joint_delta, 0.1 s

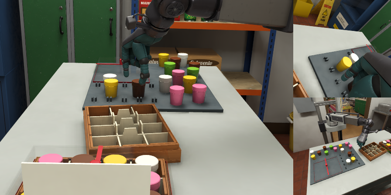R joints -19 96 175 -36 -88 77, 733 130 989, 0 0 -100, 51 -86 0, 34, tips 15 12 122, 16 85 123, 6 37 87, -9 32 78, -18 32 70. Torso joints 621. Base. Camera 753 1011 1240, -6 -94 -33, -100 5 3

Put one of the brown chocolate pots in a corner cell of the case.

R558503456533593360479t501519497i501479500m500498496r500499496l501500498
